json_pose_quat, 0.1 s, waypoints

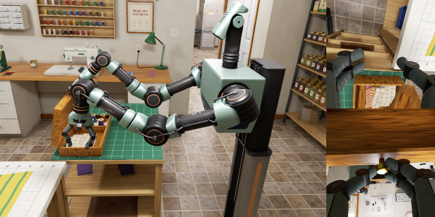R 779 -239 1136, 73 2 -69, -2 100 0, 10, tips 0 -13 145, 12 15 146, -12 13 146. L 669 117 1031, 14 0 -99, 98 10 14, 50, tips 0 34 145, 12 -33 146, -12 -33 146. Base. Camera 410 1027 1582, -8 -92 -40, -100 7 3
{"right": {"position": [0.779, -0.239, 1.136], "rotation": [0.396, -0.008, 0.918, 0.005], "gripper": 0.010, "thumb": [0.000, -0.013, 0.145], "index": [0.012, 0.015, 0.146], "middle": [-0.012, 0.013, 0.146]}, "left": {"position": [0.669, 0.117, 1.031], "rotation": [0.052, 0.669, 0.740, 0.050], "gripper": 0.050, "thumb": [0.000, 0.034, 0.145], "index": [0.012, -0.033, 0.146], "middle": [-0.012, -0.033, 0.146]}, "base": [0.000, 0.000, 0.000]}

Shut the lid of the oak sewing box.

{"right": {"position": [0.761, -0.241, 1.131], "rotation": [0.387, -0.008, 0.922, 0.002], "gripper": 0.000, "thumb": [0.000, 0.001, 0.138], "index": [0.012, 0.002, 0.142], "middle": [-0.012, 0.002, 0.142]}, "base": [0.000, -0.001, 0.000]}
